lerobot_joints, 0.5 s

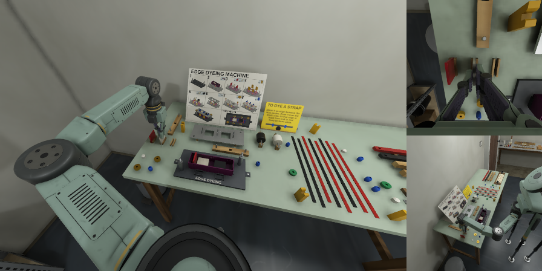R joints -55 98 88 86 83 93 -11, 785 119 60, 0 0 -100, -34 -94 0, 5. Torso joints 617. Base. Camera 237 -12 550, 71 -11 -70, -15 -99 0
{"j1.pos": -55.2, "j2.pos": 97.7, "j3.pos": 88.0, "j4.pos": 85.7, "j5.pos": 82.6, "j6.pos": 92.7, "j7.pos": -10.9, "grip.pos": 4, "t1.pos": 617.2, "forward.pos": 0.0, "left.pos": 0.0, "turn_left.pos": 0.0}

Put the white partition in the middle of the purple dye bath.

{"j1.pos": -56.1, "j2.pos": 101.0, "j3.pos": 83.5, "j4.pos": 94.5, "j5.pos": 78.2, "j6.pos": 96.6, "j7.pos": -19.7, "grip.pos": 0, "t1.pos": 618.7, "forward.pos": 0.0, "left.pos": 0.1, "turn_left.pos": 0.0}
